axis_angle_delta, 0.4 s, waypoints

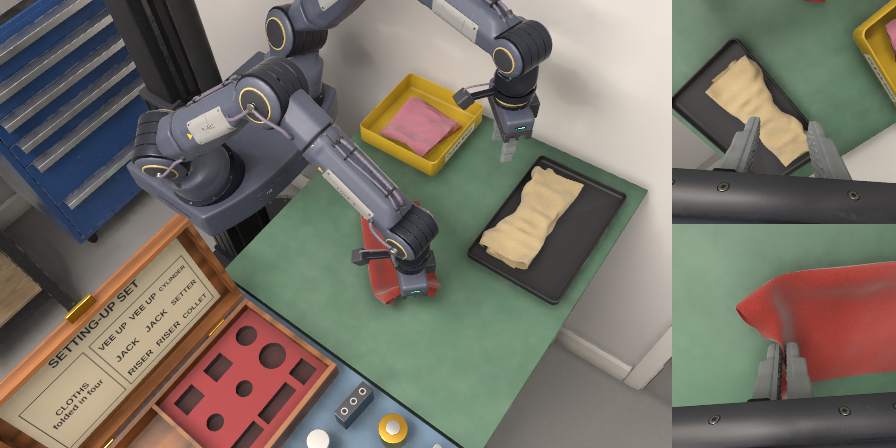R 572 -102 45, -8 6 -100, -71 70 10, 5. L 602 159 220, 0 0 -100, -71 70 0, 43. Camera 889 -548 1091, -41 38 -83, 78 62 -10

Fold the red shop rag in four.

right position: -0.2 0.2 0.7; rotation: -0.84 -0.53 -0.12 0.3; gripper: 0.0
left position: 0.0 0.0 0.0; rotation: 1.00 0.06 -0.05 0.1
